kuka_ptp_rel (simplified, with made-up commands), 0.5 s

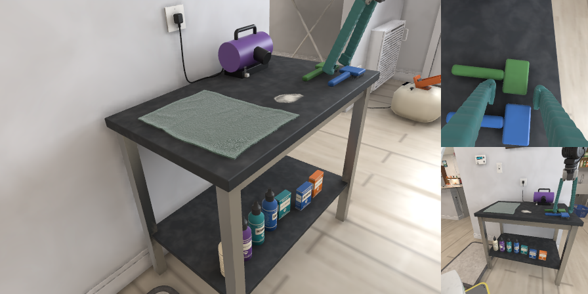R joints -3 25 93 12 43 -43, 1006 119 824, 33 17 -93, 61 -79 7, 82. Torso joints 158. Camera -186 582 1202, 86 1 -51, -3 -100 -7

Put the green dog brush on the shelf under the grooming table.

PTP_REL {A1 -0.05, A2 0.17, A3 -0.03, A4 -0.02, A5 -0.09, A6 0.05}
GRIP(42.0)
